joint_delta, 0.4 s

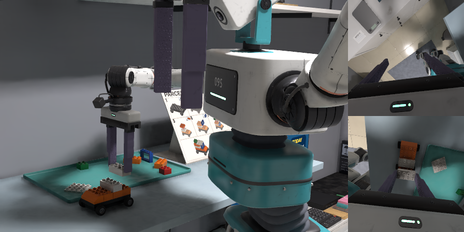R joints 68 73 -67 132 87 -96 28, 332 -292 113, 0 -1 -100, 49 -87 1, 62. L joints -6 133 24 82 132 -107 10, 372 427 428, 0 0 -100, 0 -100 0, 128. Torso joints 388. Base. Camera 537 1010 507, -26 -95 -18, -96 27 2

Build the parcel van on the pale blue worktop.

R493501497502494509501490 L500500500500500500500500
